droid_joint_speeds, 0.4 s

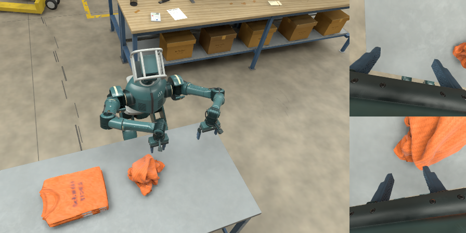R joints 116 21 -99 83 -65 95 -118, 476 -70 992, -1 -1 -100, -1 -100 1, 62. L joints 112 38 -84 76 -77 113 -139, 506 239 1055, 0 0 -100, 0 -100 0, 110. Torso joints 266. Base. Camera 1332 -424 2407, -58 30 -76, 36 93 9

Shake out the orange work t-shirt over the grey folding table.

[-0.32, -0.08, -0.13, 0.00, -0.25, -0.29, 0.02, 0.43, 0.00, 0.00, 0.00, 0.00, 0.00, 0.00, 0.00, 0.00, 0.000, 0.000, 0.000, 0.000]
